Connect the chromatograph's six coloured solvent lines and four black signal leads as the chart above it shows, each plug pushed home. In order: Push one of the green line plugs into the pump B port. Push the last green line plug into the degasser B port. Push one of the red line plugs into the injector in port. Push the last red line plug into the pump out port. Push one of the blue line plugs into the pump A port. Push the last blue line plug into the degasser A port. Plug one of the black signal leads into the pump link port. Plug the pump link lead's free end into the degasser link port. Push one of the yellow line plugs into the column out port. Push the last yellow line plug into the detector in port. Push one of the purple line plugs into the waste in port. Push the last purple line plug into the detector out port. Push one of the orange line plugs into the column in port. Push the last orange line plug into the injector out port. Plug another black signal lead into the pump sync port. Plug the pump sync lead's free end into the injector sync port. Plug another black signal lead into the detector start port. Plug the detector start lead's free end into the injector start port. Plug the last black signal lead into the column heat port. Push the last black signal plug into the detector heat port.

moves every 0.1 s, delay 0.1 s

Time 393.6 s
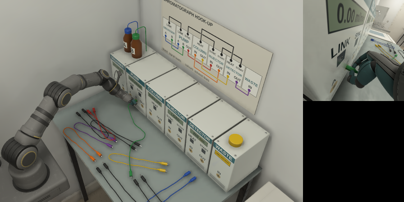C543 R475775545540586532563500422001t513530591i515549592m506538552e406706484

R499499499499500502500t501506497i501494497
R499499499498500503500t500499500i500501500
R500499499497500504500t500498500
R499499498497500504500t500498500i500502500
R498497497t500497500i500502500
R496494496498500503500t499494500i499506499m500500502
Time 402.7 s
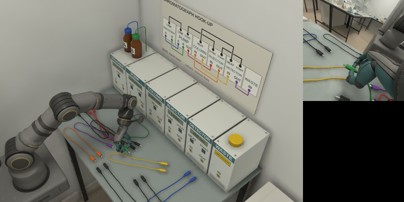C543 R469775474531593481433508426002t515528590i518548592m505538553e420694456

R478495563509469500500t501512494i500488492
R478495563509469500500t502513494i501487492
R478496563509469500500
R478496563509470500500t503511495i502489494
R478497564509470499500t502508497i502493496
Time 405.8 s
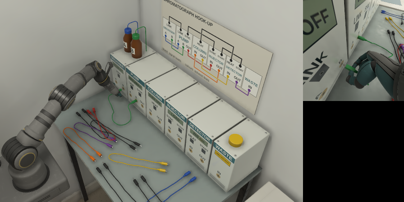C543 R454776567517579559556541428003t515527590i515548592m505538553e410710483

R503499501
R504500502
hold
R504500502
hold
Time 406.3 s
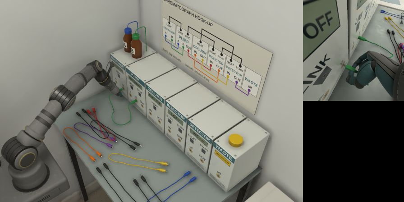C543 R454776567517579558555541428003t515527590i515548592m505538553e410712484

R503499501t502506498i501495497
Rt502507497i501494496
Rt502509497i501493496
Rt502510496i502491495
Rt502511495i502490495
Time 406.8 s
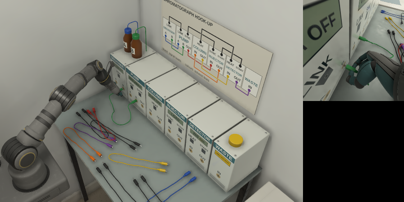C543 R455776568517579558555541428003t515528590i515548591m505538553e410712485

Rt502512494i502489493
Rt503516492i503486491
R502499500500500499500t503519490i503483488
R502499500501500498500t504519489i503482487
hold
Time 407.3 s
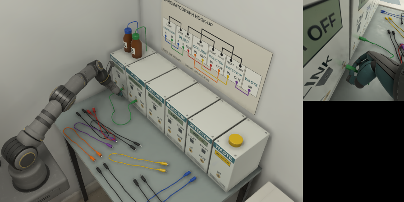C543 R455776568518579559556541428001t515529590i515548591m505538553e410712485

R502500500501500498500
hold
R503499501
R504499502
R505499503
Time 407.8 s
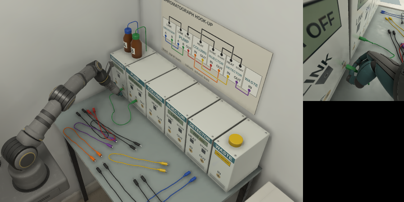C543 R455776568519578559556541428001t515529590i515548591m505538553e410712485

R506499504
R507500504
R508500505
R508499505
R509499505
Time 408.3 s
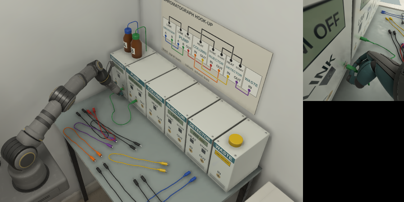C543 R456776569519578559556541428001t515529589i515548591m505538553e409714486

R509499505
hold
hold
R505499502t503518489i504481487
R503500499
R501500498
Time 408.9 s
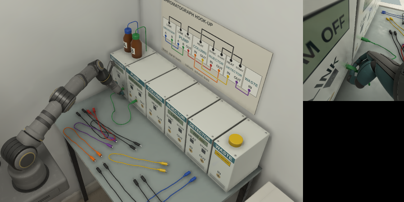C543 R457776569519578559556541428001t514530589i515548591m505538553e409715486

R500499497
hold
R501499498
hold
hold
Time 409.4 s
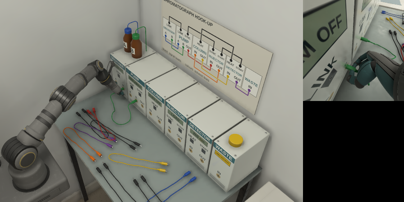C543 R456776569519578559556541428001t515529590i516548591m505538553e410713485

hold
R501499499499499501500t501510495i502490494
R501499499499498502500t500500499i500499500
R501499499498498503500t500499500i500501500
R501499499498498503500t500499500i499501500
R500499498498498503500t500499500i499502500
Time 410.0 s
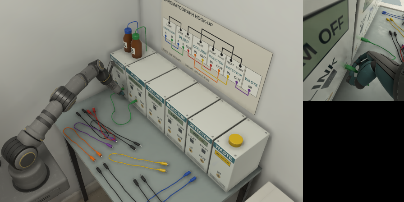C543 R457776569516580558557541428005t514527590i516550592m505538553e410714486

R499497497498498503500t500498500i499502500
R498494494498498503500t500494501i499507499m500499504
R497492492498499503500t500493501m500499506
R497493492t500497500i500504500m500499507
Rt500501499m500500505
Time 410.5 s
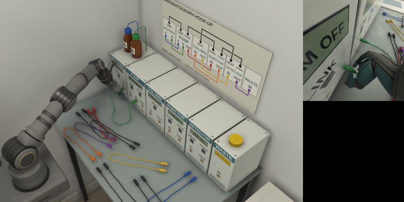C543 R456774567512582556557541428014t514520591i515556591m505536558e411713484

Rm500500504
Rt500501500
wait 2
R496498496500499500500t500498500i499502499
R491496492499498499500i499502500
R483494484496495497500
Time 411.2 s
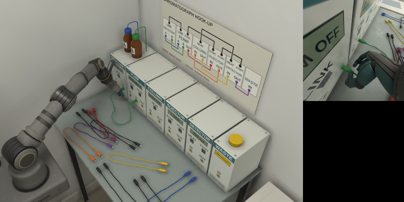C543 R455774566512582556557541428013t514521590i514557591m505536562e411710483

R476493477493492493500i500501500
R466491468490486487500
R458491461487481482500
R452493455486476479500
R449497453486474479500
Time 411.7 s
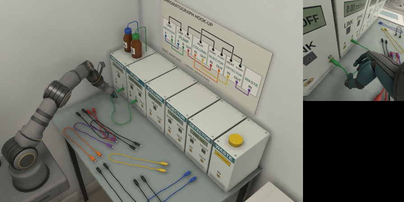C543 R444771556516585549572524435015t514520590i514558591m505536562e405695475

R448504454489475483500
R449511457491477488500
R459521465493480494500
R470529474495484497500
R481531485497487499500
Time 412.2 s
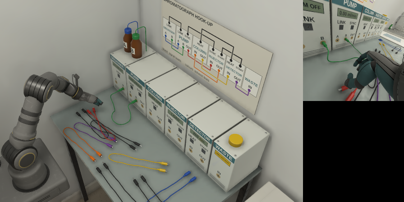C543 R425774539519588544591501459015t514520590i514558591m505536562e396684467

R488529492499491500500
R493522496500494500500
R497516499500496500500
hold
hold
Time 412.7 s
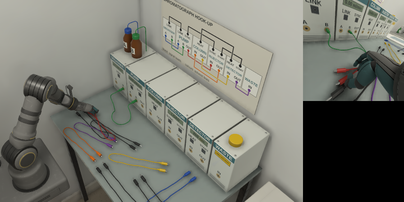C543 R421784537515588545595500469015t514520590i514558591m505536562e397686470

R500501500
hold
hold
R502501503
R503504506
R504507510
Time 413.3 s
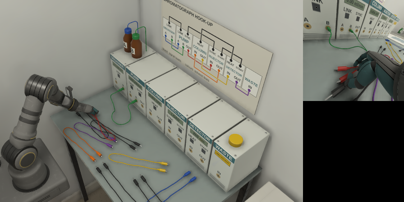C543 R421785538514588545595500470015t514520590i514558591m505536562e397687471

R505509512500501500500
R505510512
R504510511
R503511509
R502510507500499500500t498497502
